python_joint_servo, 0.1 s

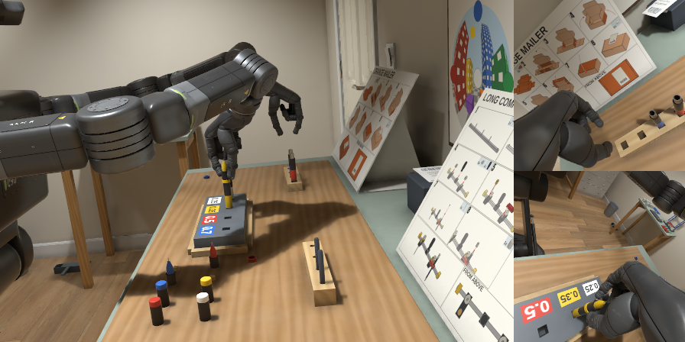R joints 98 9 -79 60 122 -91 -74, 494 39 120, 0 0 -100, -63 78 0, 12, tips 15 28 125, 15 66 126, 6 44 74, -10 40 66, -21 39 59. L joints 97 51 -74 74 72 -72 23, 644 357 138, 0 0 -100, -100 0 0, 13, tips 15 -27 125, 15 -67 125, 6 -43 74, -10 -40 66, -21 -39 60. Torso joints 230. Base. Camera 581 -996 371, -2 97 -24, 100 0 -10
right.servo_j([1.710, 0.156, -1.383, 1.049, 2.136, -1.592, -1.292])
right.gripper.move(0.012)
right.move_thumb(0.015, 0.028, 0.125)
right.move_index(0.015, 0.066, 0.126)
right.move_middle(0.006, 0.044, 0.074)
right.move_ring(-0.010, 0.040, 0.066)
right.move_little(-0.021, 0.039, 0.059)
left.servo_j([1.690, 0.885, -1.300, 1.293, 1.255, -1.252, 0.402])
left.gripper.move(0.013)
left.move_thumb(0.015, -0.027, 0.125)
left.move_index(0.015, -0.067, 0.125)
left.move_middle(0.006, -0.043, 0.074)
left.move_ring(-0.010, -0.040, 0.066)
left.move_little(-0.021, -0.039, 0.060)
torso.move(0.230)
base.move(0.000, 0.000, 0.000)

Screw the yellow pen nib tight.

right.servo_j([1.710, 0.148, -1.383, 1.032, 2.137, -1.613, -1.314])
left.servo_j([1.691, 0.885, -1.300, 1.294, 1.255, -1.253, 0.404])
left.move_middle(0.007, -0.044, 0.073)
left.move_little(-0.021, -0.039, 0.059)
